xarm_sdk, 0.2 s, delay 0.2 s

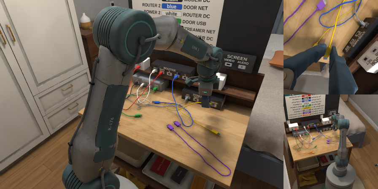R 552 -238 138, 25 -8 -96, 97 3 25, 14. Base. Camera -169 -275 645, 74 37 -56, 41 -91 -5
arm.set_servo_cartesian([552.3, -238.3, 137.7, 165.6, 5.0, 90.6])
arm.set_gripper_position(134)
base.move(0.0, 0.0, 0.0)

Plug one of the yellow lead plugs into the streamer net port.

arm.set_servo_cartesian([598.9, -205.8, 152.9, 164.9, 5.2, 118.3])
arm.set_gripper_position(70)
base.move(0.1, 0.0, 0.0)
